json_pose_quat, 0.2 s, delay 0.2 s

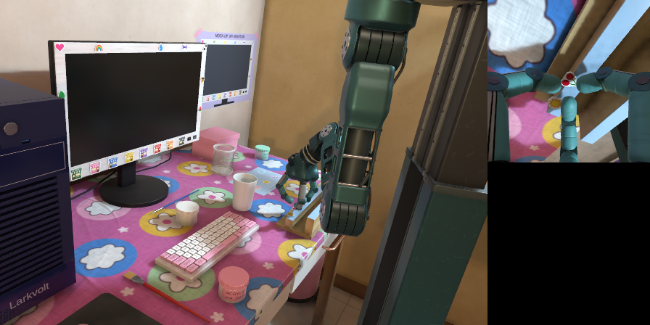R 168 -205 49, 1 0 -100, -95 32 -1, 20, tips 0 -18 136, 16 9 137, -16 9 136. Base. Camera 188 798 548, 14 -92 -36, -98 -19 11
{"arm": {"position": [0.168, -0.205, 0.049], "rotation": [0.002, -0.582, 0.813, -0.002], "gripper": 0.020, "thumb": [0.000, -0.018, 0.136], "index": [0.016, 0.009, 0.137], "middle": [-0.016, 0.009, 0.136]}, "base": [0.000, 0.000, 0.000]}

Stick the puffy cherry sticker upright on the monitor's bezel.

{"arm": {"position": [0.168, -0.205, 0.045], "rotation": [-0.002, -0.579, 0.816, -0.001], "thumb": [0.000, -0.018, 0.137], "middle": [-0.015, 0.009, 0.136]}}
